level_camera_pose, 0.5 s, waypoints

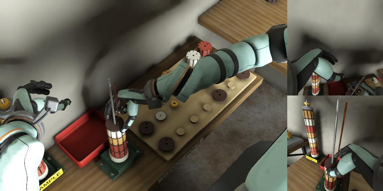R -80 772 522, -45 77 -45, -73 -3 68, 25, tips 13 13 105, 13 64 105, 5 37 53. L -175 568 447, 51 57 64, 78 1 -63, 40, tips 13 -13 104, 18 -65 105, 4 -66 105. Base. Camera 949, -1 79 62, 100 2 0
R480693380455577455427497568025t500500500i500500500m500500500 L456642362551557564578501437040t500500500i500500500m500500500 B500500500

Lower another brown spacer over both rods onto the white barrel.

R486693387455577455427497568032t499494500i499506500m500500502 Lt500501499
